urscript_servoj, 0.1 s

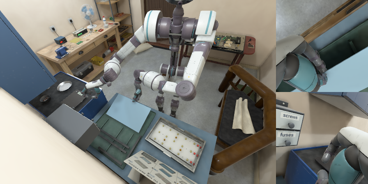R joints 19 50 -11 120 -9 -89 86, 645 -512 279, 48 -24 -84, 39 -81 45, 9, tips 24 38 133, 26 79 136, 9 54 93. L joints 71 -1 -109 108 28 -92 -73, 439 -248 92, 92 -17 -35, 35 -6 94, 0, tips 24 -54 150, 31 -70 153, 6 -71 153. Torso joints 564. Base. Camera 1038 142 992, -59 -33 -74, -38 92 -10
servoj([0.3297, 0.8658, -0.2005, 2.0882, -0.1501, -1.5481, 1.4990]) # right
rq_move(237) # right
set_thumb([0.024, 0.038, 0.133]) # right
set_index([0.026, 0.079, 0.136]) # right
set_middle([0.009, 0.054, 0.093]) # right
servoj([1.2462, -0.0207, -1.8952, 1.8811, 0.4881, -1.6013, -1.2780]) # left
rq_move(255) # left
set_thumb([0.024, -0.054, 0.150]) # left
set_index([0.031, -0.070, 0.153]) # left
set_middle([0.006, -0.071, 0.153]) # left
set_torso([0.564])
set_base([0.000, 0.000, 0.0000])

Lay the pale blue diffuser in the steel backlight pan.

servoj([0.3275, 0.8647, -0.2032, 2.0850, -0.1544, -1.5438, 1.5013]) # right
set_thumb([0.024, 0.037, 0.133]) # right
set_middle([0.008, 0.054, 0.093]) # right
servoj([1.2814, -0.0141, -1.8413, 1.9109, 0.5348, -1.6333, -1.3070]) # left
set_thumb([0.025, -0.078, 0.138]) # left
set_index([0.029, -0.050, 0.144]) # left
set_middle([0.007, -0.064, 0.149]) # left
set_base([0.000, 0.000, 0.0001])
